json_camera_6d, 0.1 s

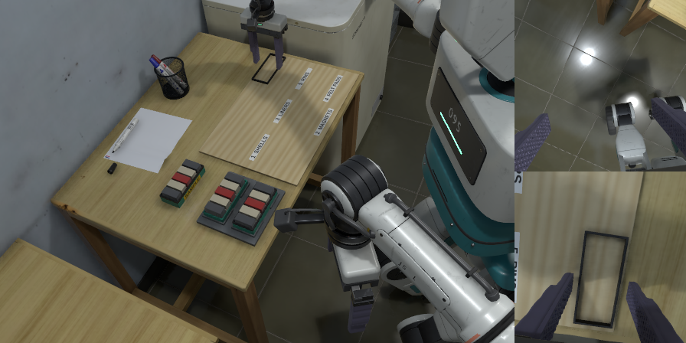R 33 -339 1526, 10 61 79, -88 -31 35, 68. L 139 176 782, 10 61 79, -13 -78 62, 128. Base. Camera 1036, -10 -61 -79
{"right": {"position": [0.033, -0.339, 1.526], "rotation": [-0.459, 0.729, -0.508, -0.883, -0.308, 0.355], "gripper": 0.068}, "left": {"position": [0.139, 0.176, 0.782], "rotation": [-0.986, 0.167, -0.001, -0.133, -0.776, 0.617], "gripper": 0.128}, "base": [0.000, 0.000, 0.000]}

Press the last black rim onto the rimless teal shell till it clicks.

{"right": {"position": [0.033, -0.339, 1.526], "rotation": [-0.459, 0.730, -0.506, -0.882, -0.310, 0.354], "gripper": 0.068}, "left": {"position": [0.139, 0.176, 0.782], "rotation": [-0.986, 0.168, -0.001, -0.133, -0.775, 0.617], "gripper": 0.128}, "base": [0.000, 0.000, 0.000]}
